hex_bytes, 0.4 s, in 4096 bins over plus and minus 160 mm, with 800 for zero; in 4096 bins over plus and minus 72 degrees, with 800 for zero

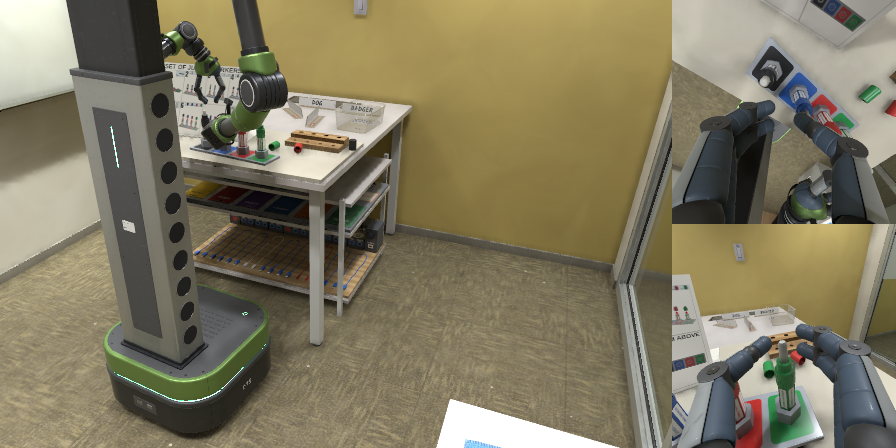R -276 501 1830, 64 -2 77, 77 -3 -64, 26, tips 0 -22 146, 12 21 147, -12 21 147. L -453 475 1949, 0 100 0, 99 0 13, 20, tips 0 20 146, 12 -18 147, -12 -18 147. Base. Camera 1437, 1 45 89, 100 -2 0

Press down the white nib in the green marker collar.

AD6918A8972486F8B09A58007C080080084D80080084D800800800800800800800D55800800800800800800800800800800800800
